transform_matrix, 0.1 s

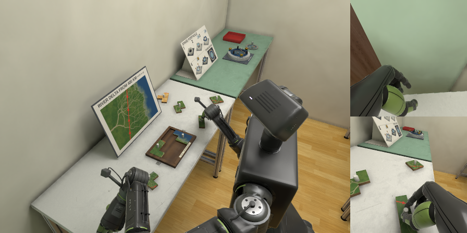R 350 -487 35, 44 -13 -89, -27 -96 0, 2, tips 15 34 124, 16 57 126, 6 44 71, -10 40 63, -21 39 57. L 512 308 121, 50 6 -87, 13 -99 1, 16, tips 15 -25 125, 16 -68 126, 6 -43 75, -10 -40 66, -21 -39 59. Base. Camera 120 633 983, 26 -73 -64, -94 -34 0
right matrix: 0.855 -0.268 0.445 0.350 -0.236 -0.963 -0.127 -0.487 0.462 0.003 -0.887 0.035; gripper: 0.002; thumb: 0.015 0.034 0.124; index: 0.016 0.057 0.126; middle: 0.006 0.044 0.071; ring: -0.010 0.040 0.063; little: -0.021 0.039 0.057
left matrix: 0.860 0.126 0.495 0.512 0.113 -0.992 0.056 0.308 0.498 0.008 -0.867 0.121; gripper: 0.016; thumb: 0.015 -0.025 0.125; index: 0.016 -0.068 0.126; middle: 0.006 -0.043 0.075; ring: -0.010 -0.040 0.066; little: -0.021 -0.039 0.059
base: 0.000 0.000 0.000

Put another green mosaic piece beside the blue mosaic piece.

right matrix: 0.854 -0.264 0.449 0.350 -0.233 -0.965 -0.124 -0.487 0.465 0.001 -0.885 0.050; gripper: 0.000; thumb: 0.016 0.043 0.122; index: 0.017 0.049 0.124; middle: 0.006 0.044 0.069; ring: -0.010 0.040 0.061; little: -0.021 0.039 0.055
left matrix: 0.860 0.126 0.495 0.512 0.114 -0.992 0.055 0.308 0.498 0.009 -0.867 0.122; gripper: 0.015; thumb: 0.015 -0.026 0.125; index: 0.015 -0.068 0.126; ring: -0.010 -0.040 0.065
